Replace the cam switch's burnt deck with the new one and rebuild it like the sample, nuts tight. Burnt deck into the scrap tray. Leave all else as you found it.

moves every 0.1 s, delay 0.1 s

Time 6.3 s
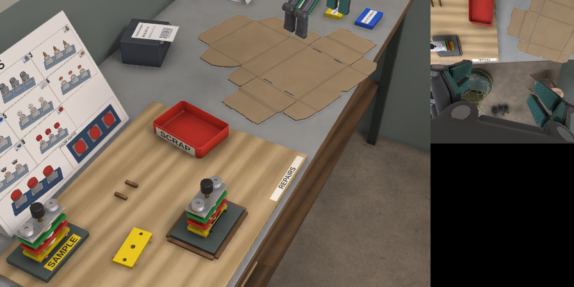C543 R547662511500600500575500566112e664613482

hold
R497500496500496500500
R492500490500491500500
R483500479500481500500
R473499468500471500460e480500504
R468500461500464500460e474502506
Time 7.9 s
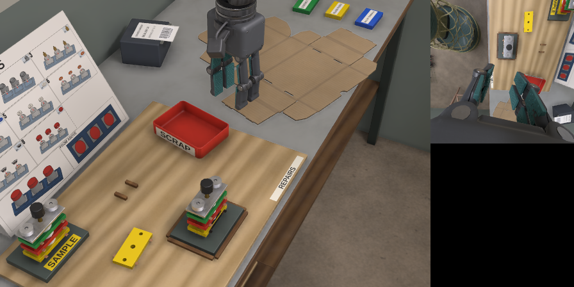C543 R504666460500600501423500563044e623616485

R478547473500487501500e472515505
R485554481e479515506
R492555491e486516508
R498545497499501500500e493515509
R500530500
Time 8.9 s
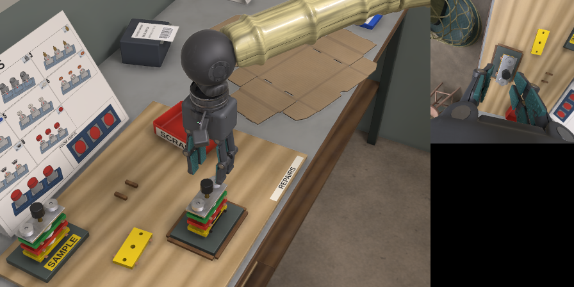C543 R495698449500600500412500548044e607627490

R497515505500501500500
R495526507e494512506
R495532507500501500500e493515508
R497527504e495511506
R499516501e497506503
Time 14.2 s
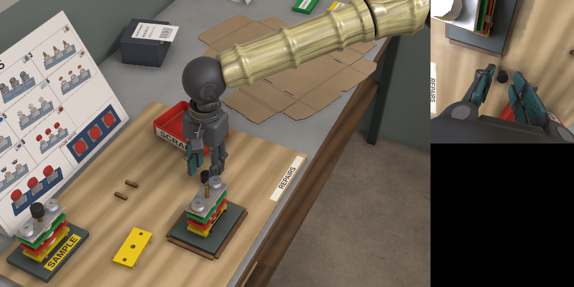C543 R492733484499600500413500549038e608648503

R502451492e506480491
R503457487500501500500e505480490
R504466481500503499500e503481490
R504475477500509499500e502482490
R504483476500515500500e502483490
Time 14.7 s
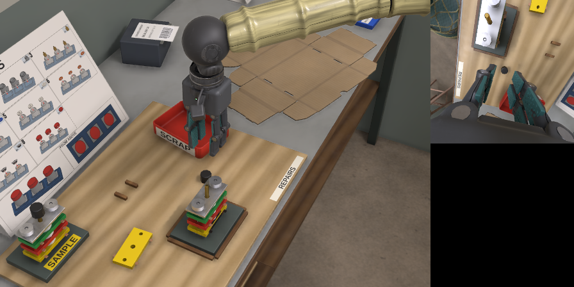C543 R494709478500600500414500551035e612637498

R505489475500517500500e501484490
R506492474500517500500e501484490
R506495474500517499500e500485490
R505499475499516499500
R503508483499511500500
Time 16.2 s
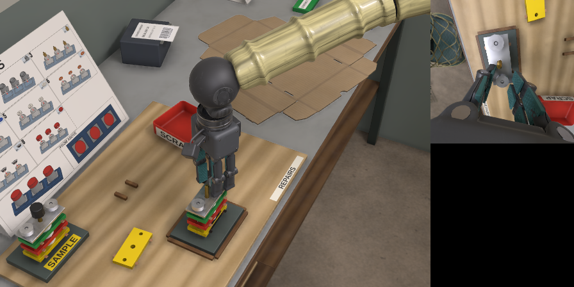C543 R497718460500600500442500581035e609630493

hold
hold
hold
hold
R500499500500478500500e501511508
R500499500500455500500
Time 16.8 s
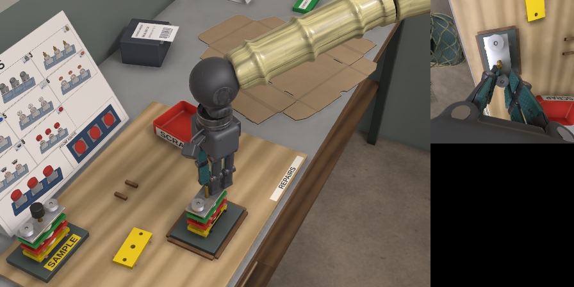C543 R497718460500600500442500582022e609630493

R500499500500448500500e501522514
R500499500500451500510
R500499500500470500507
hold
hold
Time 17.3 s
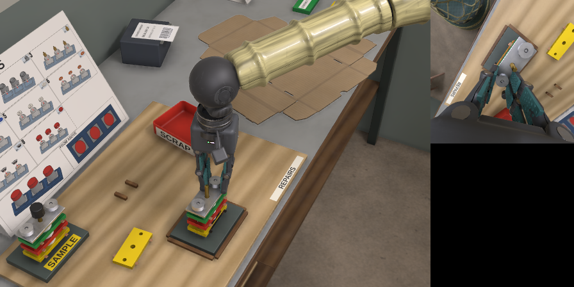C543 R497718460500600501401500516029e609639498

R500501500499502500500
R498501501499515500500e499498499
R497500504500527500500
R503499514500524500500
R511499523500515500500e518499505
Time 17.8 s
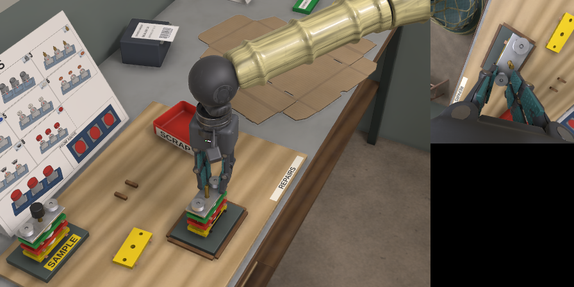C543 R497718460500600500407500536030e609638497

R514499518501508501500e518502506
R509500500e509499501
R491499469e484493491
R475499451500500499500e463490483
R476500464
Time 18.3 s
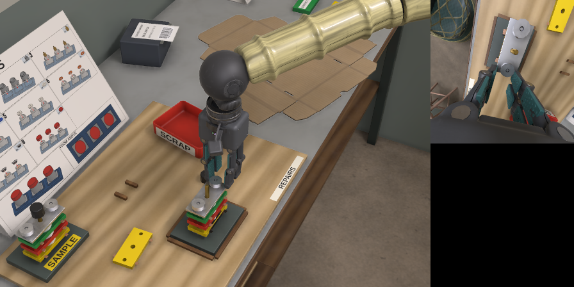C543 R499718462499600501413499550030e612636497

R488499493
R509499530
R525500549e538511519
R523500536
R512501507
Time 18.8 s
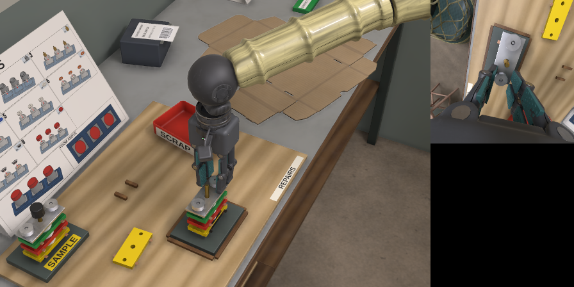C543 R499717463500600500413500549030e612637497

R491500470
R475499451e464491484
R477499464
R488499494
R509499530
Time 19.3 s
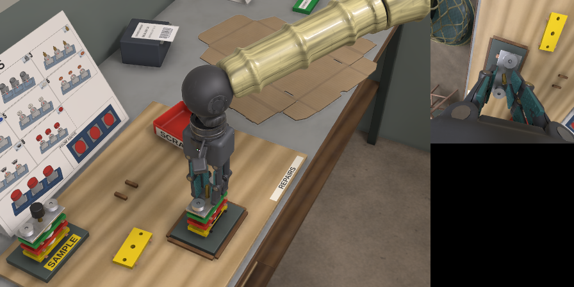C543 R493717452500600501413500549029e604634494

R524500549e538511519
R523500535
R512501507
R490500470
R475498451e464490483
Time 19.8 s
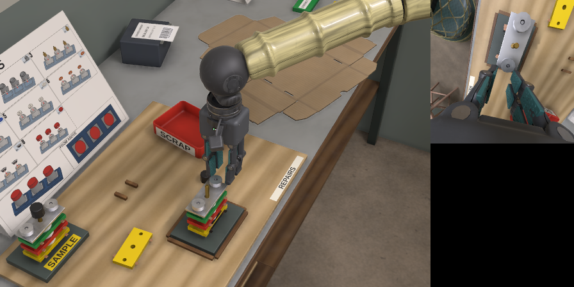C543 R501718466500600499413500549029e615637499

R477498464e469496487
R488499494
R509499530
R524500549e538510519
R523500535
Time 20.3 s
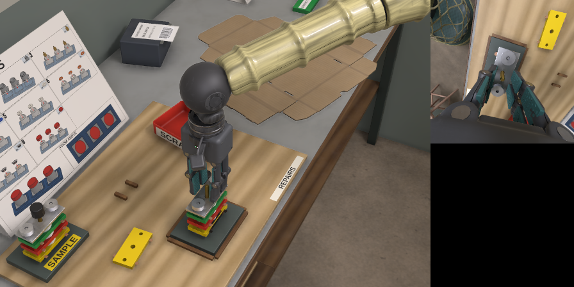C543 R495717457501600500413501549030e607635495

R512501507
R491500470
R475498451e464491484
R476499464
R488499494
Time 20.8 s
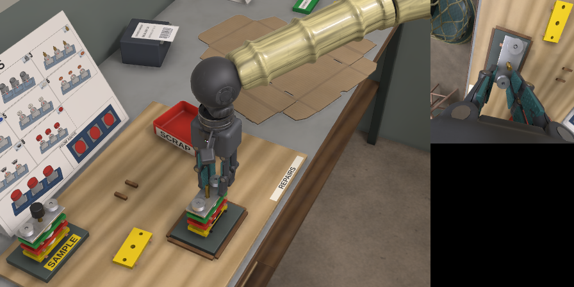C543 R496717456500600500413500549030e607635495

R509499529
R524500549e538510518
R523500536e533509515
R512500506
R491499470
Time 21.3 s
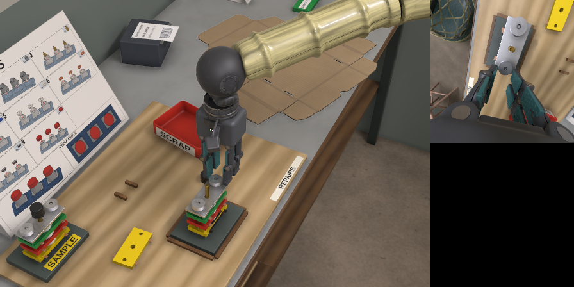C543 R501717466500600499413500549029e615637499

R475499451e463490483
R477500465e468496487
R487500493e486501496
R502499516e506505505
R511499525500503501500e519504509
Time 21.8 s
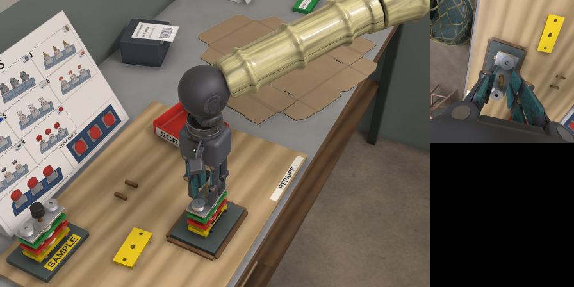C543 R493717453500600501413500549029e603634493

R510500518500520501500e517495503
R506500505500534500481e508486494
R502500498500525500500
R501499498500509500500
hold
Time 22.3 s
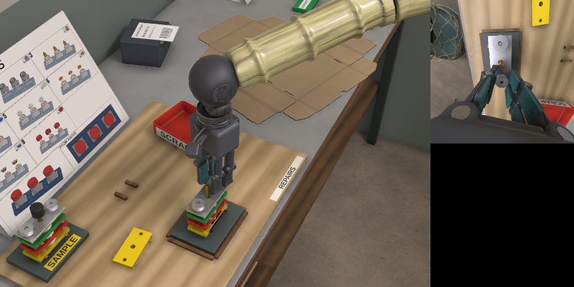C543 R497717459500600500435500576023e609632494

R499500500500499500500
R500499500501493500500
R500498500501487500500
R500498500500484500500
R500498500500484500500e501509506
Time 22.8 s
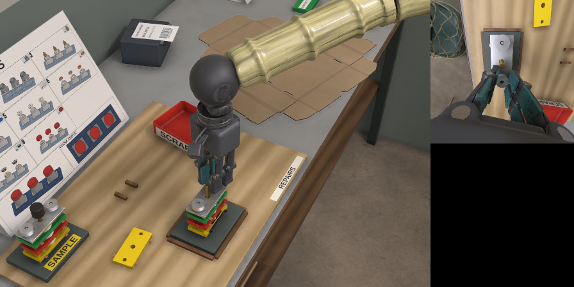C543 R497716460500600501428500570022e609632494

R500499500500485500500
R500500500500486500500
R500499500500491500500
hold
hold
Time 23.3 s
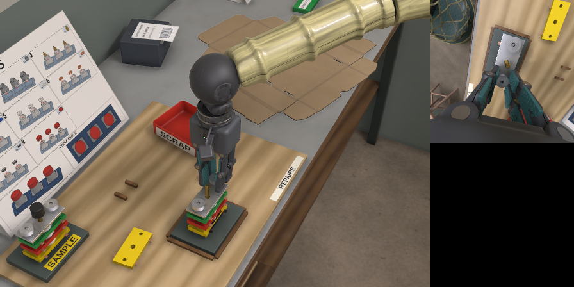C543 R497716460500600500413500549022e610635496

R500493500
R501486501
R505486509
R510493519e516503507
R516507530e522512513
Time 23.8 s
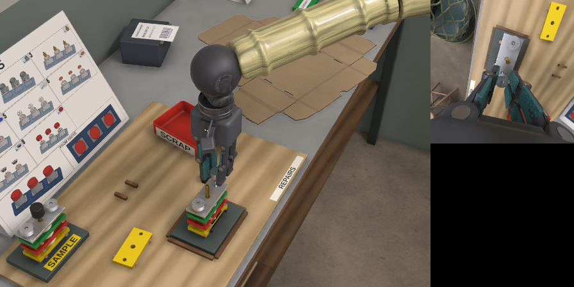C543 R498712461500600500413500549022e612634496

R520522536e524517516
R516537528e516520515
R509547516e505520512
R502547506e497519509
R500539501e494516507
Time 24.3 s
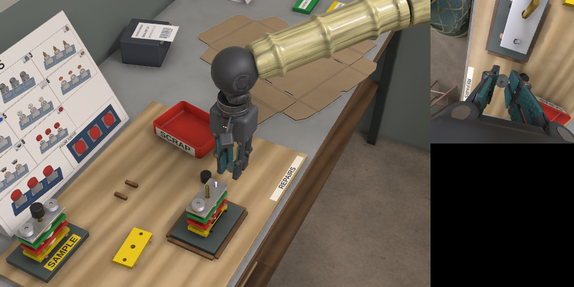C543 R506726476500600500413500549022e621643503

R500526500
R500515500
R500506499
R500502499500500500516
hold
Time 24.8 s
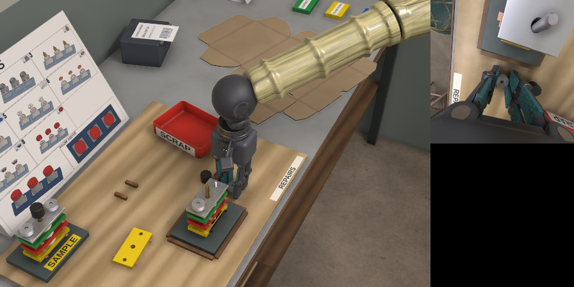C543 R506740476500600500413500549022e618648505

hold
hold
hold
hold
R500493500
R500484499
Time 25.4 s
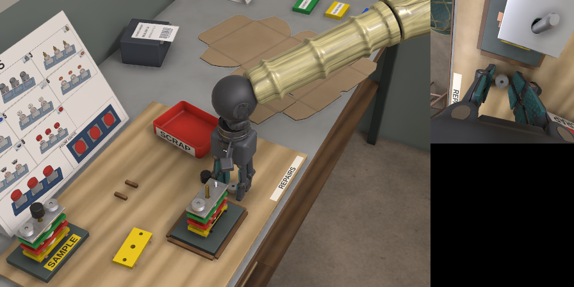C543 R506740476500600500413500549038e618648505

R500471499e506490496
R499461498500500500497e507486494
R497455494e505482492
R494452488e499479489
R490458481500502500500e492479487
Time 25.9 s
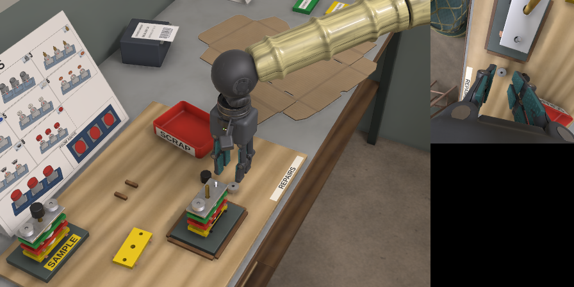C543 R506722475500600500413500549035e621641502

R487464476500506500500e487480485
R485473472500511499500e482480483
R482480468500515500500e478480481
R481487466500517500500e477482481
R481492465500517500500e476484480
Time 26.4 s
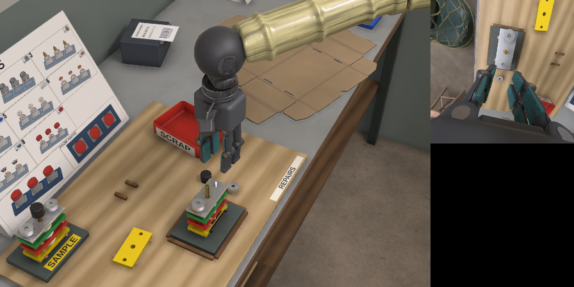C543 R498704461500600500422500562035e613630494

R482497467500516500500e476486480
R484500470499514500500e478489483
R489509481499509500500e484496491
R495519491500504501500e490503498
R499528498e493509504
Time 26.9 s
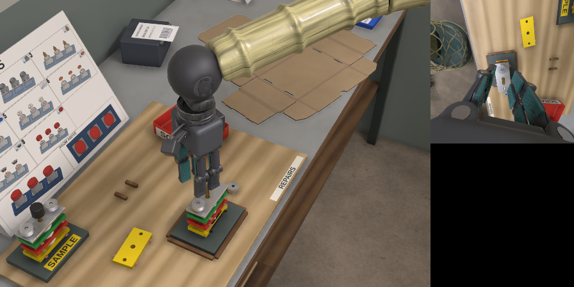C543 R489704445500600500441500581035e601623484

R500531499e493511505
R500525500500500500500e494509504
R500515500
R500506500
hold
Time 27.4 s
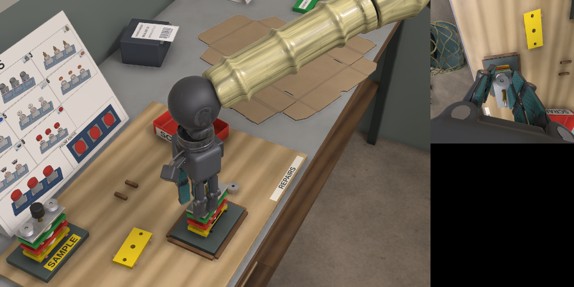C543 R489717445500600500442500581035e597627486

hold
R500500500500500500476
hold
hold
hold
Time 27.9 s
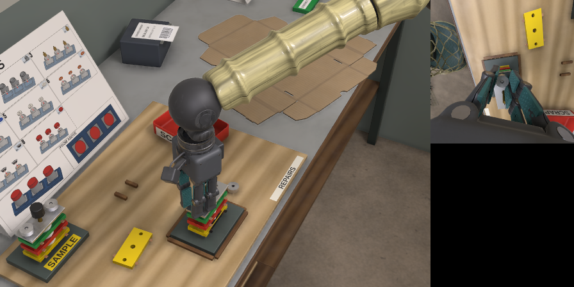C543 R489718445500600500442500581022e597628486

hold
hold
R500500500500478500500
R500499500500456500500e499521515
R499499500500448500500
R499499500500451500510e499523515
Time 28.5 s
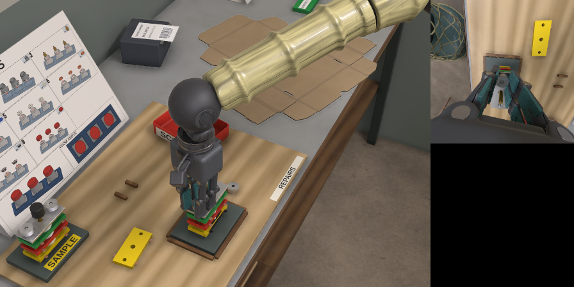C543 R489718445500600500419500559022e597632489

R499499500500469500507
hold
hold
R500500500500502500500
R498500501500515500500
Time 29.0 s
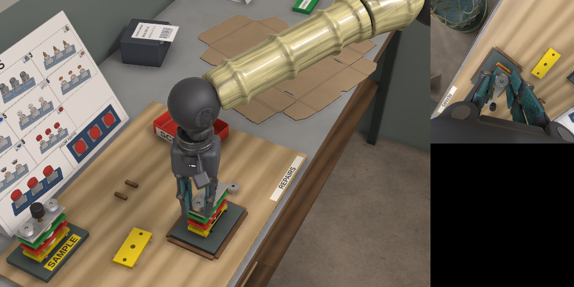C543 R489718445500600500401500515029e597638493

R497500504500527500500
R504499514500524500500e510493500
R511499524500516501500e519500508
R513500518500508501500
R508500500
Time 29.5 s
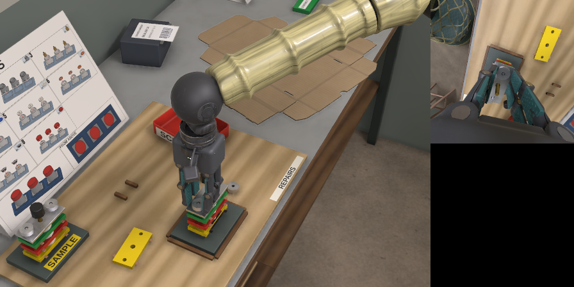C543 R491718450500600500412500547030e601635493

R491500470
R476499452e462493478
R477500464
R488500493
R509499530
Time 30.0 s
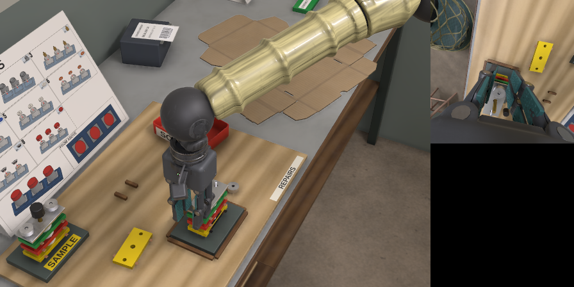C543 R485718438500600501413499549029e592632487

R525500549e537509524
R523500536
R511501507
R491500470
R476499450e462493478
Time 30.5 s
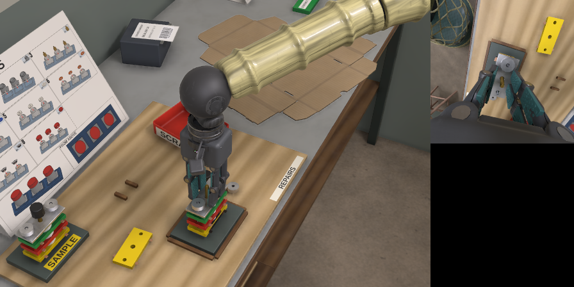C543 R493718451499600499413500549029e603634493

R477500464
R488500494
R509499530
R525500549e538508523
R523500536e533507519
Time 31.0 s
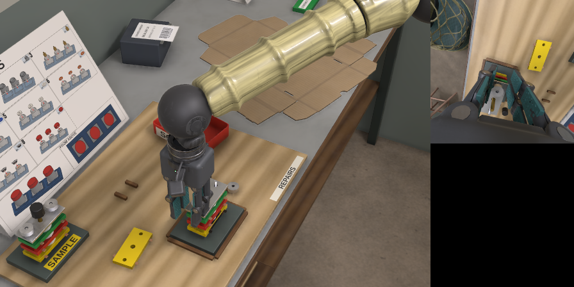C543 R487717442500600500413500549030e595633488

R512501507e513501506
R491499470e483494489
R475498451e462492478
R477500465
R489500494
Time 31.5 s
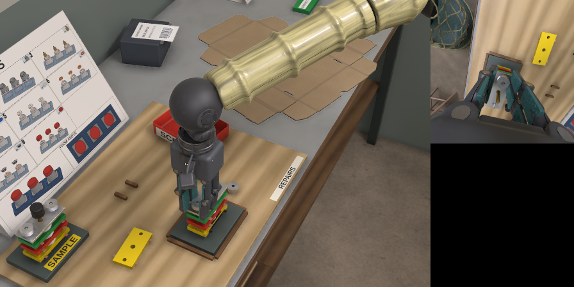C543 R487717441499600500413499549029e595632489

R509499530
R525500548e537509523
R523500535
R512501507
R491499470
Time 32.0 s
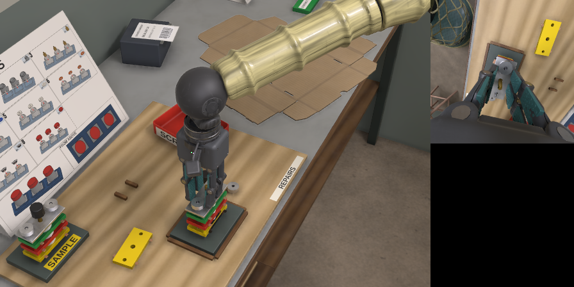C543 R492717452500600499413500549029e603635493

R475499451e462492478
R477500464e468498483
R489500494e488502495
R509499530e517506513
R524499548e537508523
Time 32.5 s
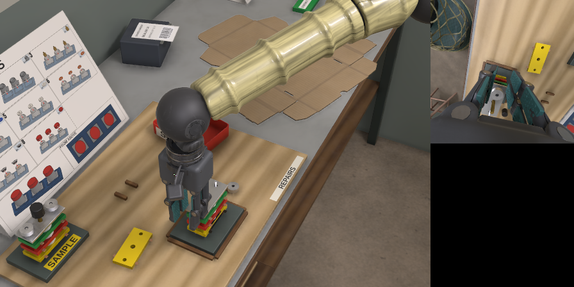C543 R485717439500600501413500549029e592632487

R523500535
R512500506
R491500470
R475499451e462493478
R477500464
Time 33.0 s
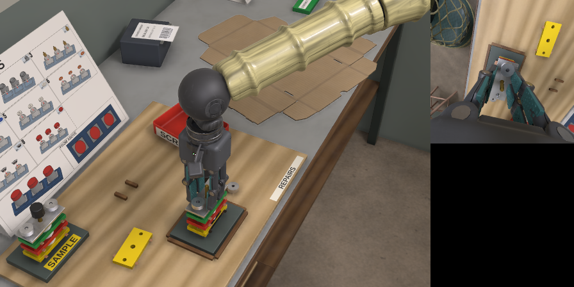C543 R491717447499600500413499549030e600633491

R488500492
R502499516
R511500525499504500500
R510500517500520500500e516495505
R506500505500534500481e508487495
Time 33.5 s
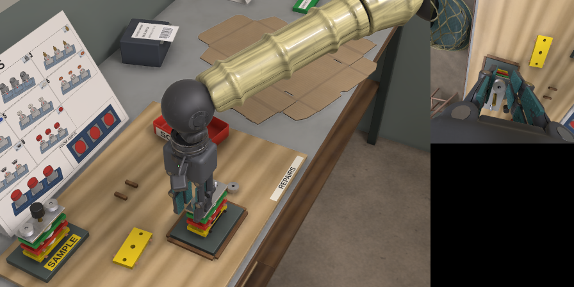C543 R487717444500600500414500551030e596632488

R503500498500525500500e503488493
hold
R500500500500501500500
R500499500500499500500
R500499500500493500500
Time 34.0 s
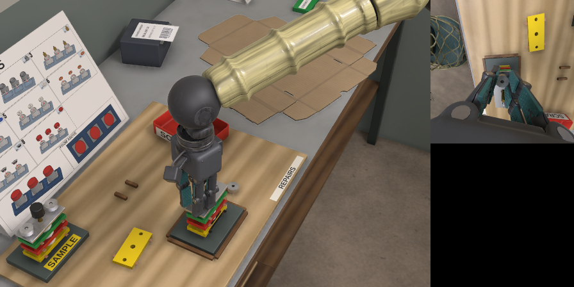C543 R489717445500600500436500577021e597629487

R500499500500487500500
R500498500500485500500
R500498500500485500500e500508505
R500498500500485500500
R500500500500485500500
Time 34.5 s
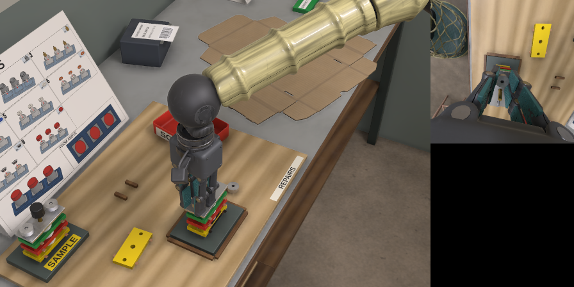C543 R489716445500600500421500561021e598631489

R500500500501491500500
hold
R500499500500500500500
hold
hold
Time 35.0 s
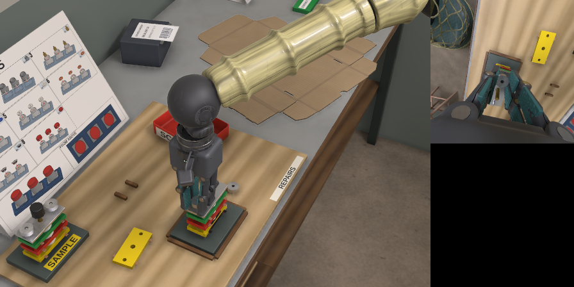C543 R489716445500600500413500549021e598632490

hold
R500493499
R499487497e501497499
R495486490
R489491481
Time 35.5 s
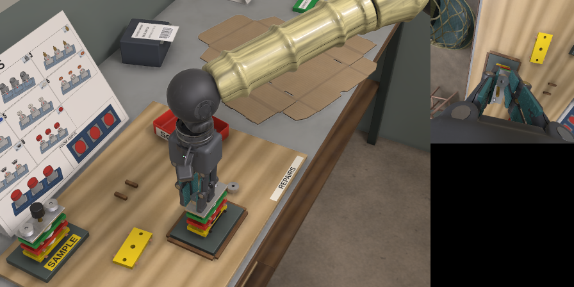C543 R488712444500600500413500549021e598632489

R482500468e475496484
R478508460e467500482
R478518460e465503482
R480527464e466508484
R485538472e471513489
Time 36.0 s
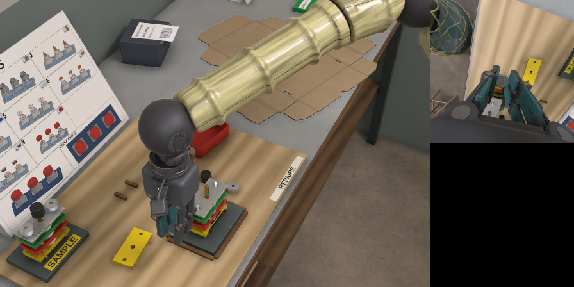C543 R478716426500600501413500549021e583630481

R490544481e476516494
R495541490e483516499
R498534496e489514502
R500522499
R500513500
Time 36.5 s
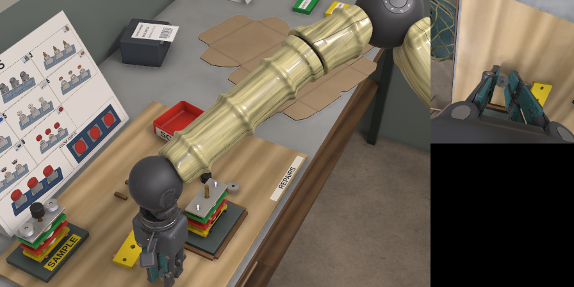C543 R474737418500600500413500549021e571638477

R500505500
R500502500500500500516
hold
hold
hold
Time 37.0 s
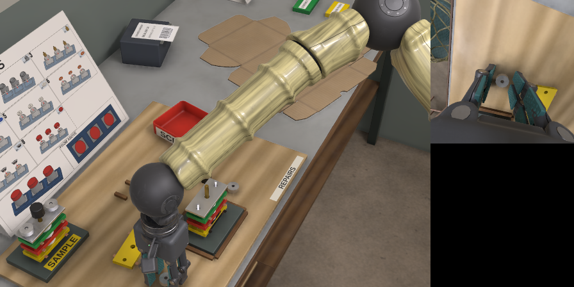C543 R474740418500600500413500549037e570640477

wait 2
R500492500
R501483501
R503470504e512489501
R505460507500500500520e517486503
R509456515e524484506
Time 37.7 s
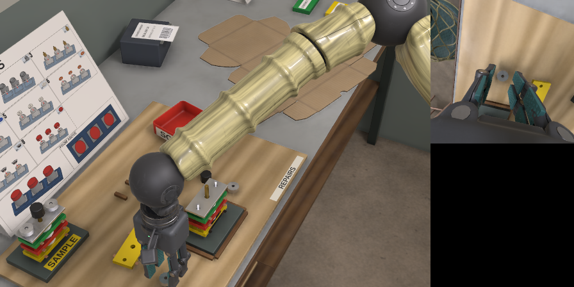C543 R474732419500600500413500549038e573636477

R513458523e529486510
R518467533e533490515
R522476540e536495519
R524487543e537500521
R524494543e536503520
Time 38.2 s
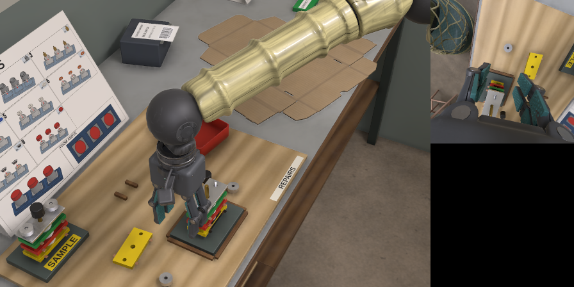C543 R483712434500600500413500549058e590630484

R521498538e530505517
R517503530e523506513
R509515517e510507509
R502526506e499510506
R500534501e493512505
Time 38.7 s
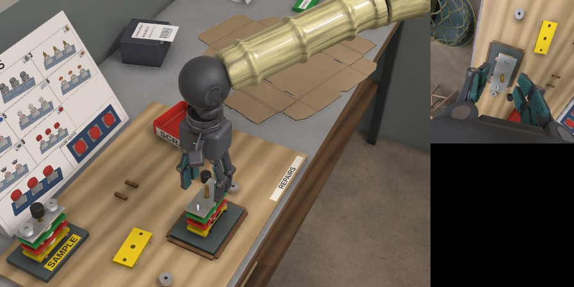C543 R493713452500600500413500549058e604633493

R500536500e492513505
R500526500e494510504
R499515499
R500507499
hold
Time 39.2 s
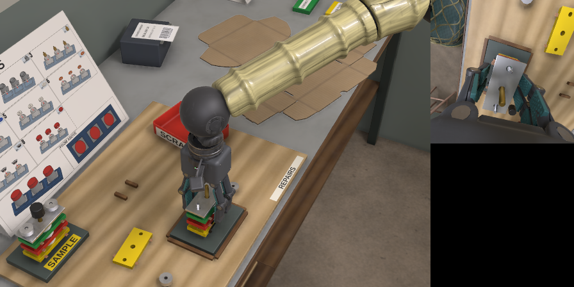C543 R493729452500600500413500549058e601639495

hold
R500500500500500500473
hold
hold
hold
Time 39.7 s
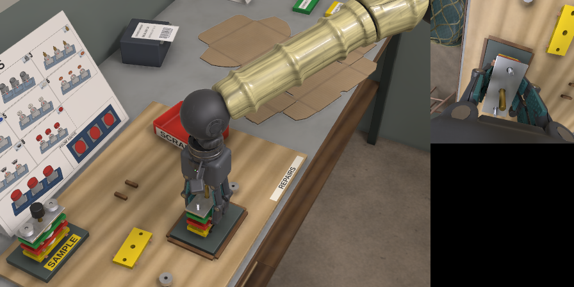C543 R493729452500600500413500549041e601639495

hold
hold
R500492499
R500483499
R500473499e506491497
R500466500e507489496
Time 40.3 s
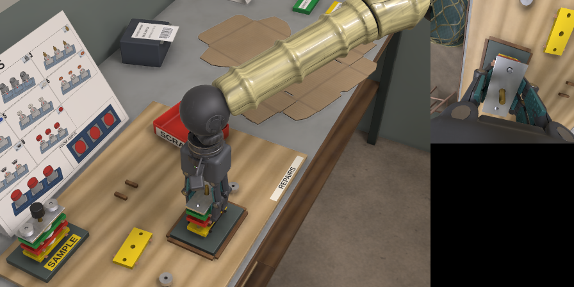C543 R493726452500600500413500549041e601637494

R500463500e508487495
R500464499e507487494
R499467500e505489494
R496471502e502491494
R486484508e491498495
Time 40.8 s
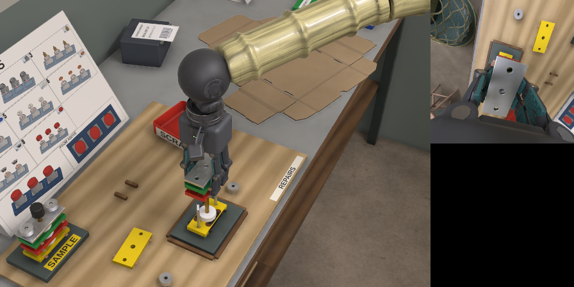C543 R493707452500600500413500549041e605631492

R473497514e480505496
R462509520e471512496
R459518522e467517497
R463530520e469521499
R470540517e473524501
